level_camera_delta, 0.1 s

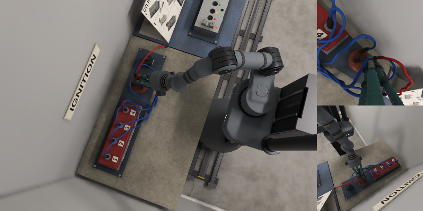R -122 1290 369, -67 71 24, -67 -71 23, 13. Base. Camera 2286, -2 98 18, 100 2 0

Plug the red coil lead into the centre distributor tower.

R497502500500500499487 B500500500
